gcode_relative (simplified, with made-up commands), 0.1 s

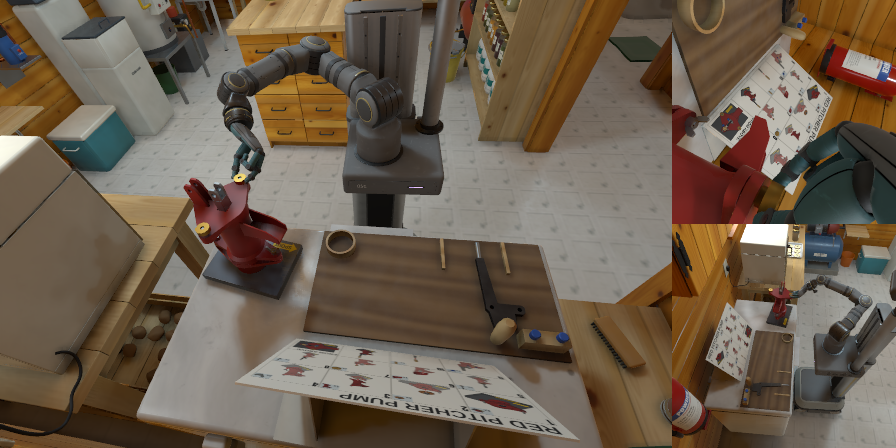R 352 -300 250, 81 -31 -50, 36 93 -1, 10, tips 12 25 105, 14 57 104, 6 37 53. Base. Camera 853 20 722, -62 -14 -78, -12 99 -9

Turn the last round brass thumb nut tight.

G91 G1 X0.0 Y0.6 Z0.1 A0.0 B-0.1 C-0.8 S0.0
